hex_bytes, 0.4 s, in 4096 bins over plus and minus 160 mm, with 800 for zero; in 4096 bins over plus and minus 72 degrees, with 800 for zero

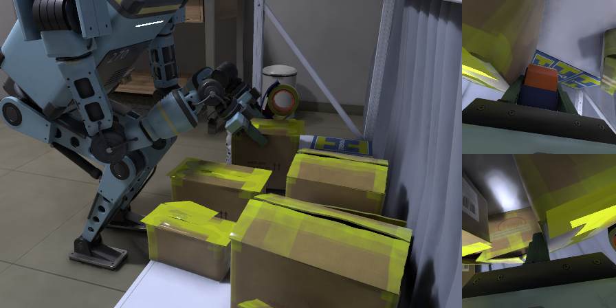R 92 415 1048, 71 70 2, 15 -18 97, 0. L 121 417 1233, 68 71 -19, 16 11 98, 58. Base. Camera 899, 0 40 92, 100 0 0

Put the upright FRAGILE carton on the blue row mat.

5DA9A3A5D800800800FDD5839AEA02800800800901800800800
